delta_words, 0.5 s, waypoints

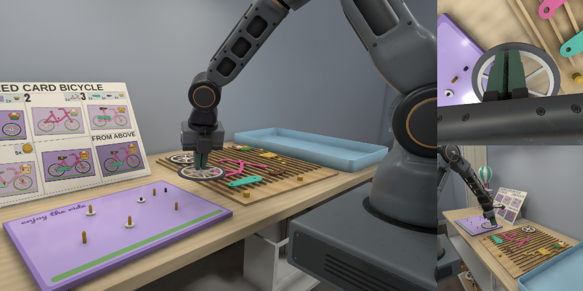R -42 211 722, -8 95 30, 98 1 22, 3. Base. Camera 291, 0 23 97, 100 -2 0

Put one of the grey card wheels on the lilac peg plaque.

R left 14 down 16 near 112 ccw 1 close 3 B500500500
